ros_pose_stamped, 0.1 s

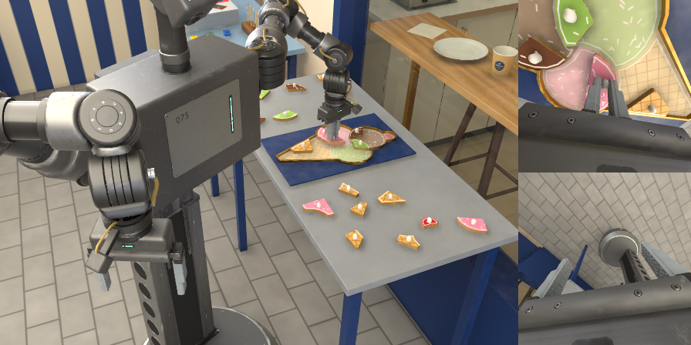R 410 -380 1285, 0 0 -100, -77 -64 0, 110. L 24 635 892, 0 0 -100, -16 -99 0, 13. Base. Camera 957 -664 1945, -56 56 -61, 72 69 -3
right_pose: {position: {x: 0.4097, y: -0.3797, z: 1.2851}, orientation: {x: 0.905, y: -0.426, z: 0.001, w: 0.001}}
right_gripper: {position: 0.1100}
left_pose: {position: {x: 0.0240, y: 0.6347, z: 0.8921}, orientation: {x: 0.997, y: -0.079, z: 0.002, w: 0.002}}
left_gripper: {position: 0.0125}
base: {forward: 0.0000, left: 0.0000, turn_left: 0.000}

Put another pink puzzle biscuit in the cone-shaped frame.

right_pose: {position: {x: 0.4098, y: -0.3798, z: 1.2850}, orientation: {x: 0.905, y: -0.426, z: 0.001, w: 0.001}}
left_pose: {position: {x: 0.0240, y: 0.6348, z: 0.8849}, orientation: {x: 0.997, y: -0.079, z: 0.002, w: 0.001}}
left_gripper: {position: 0.0116}
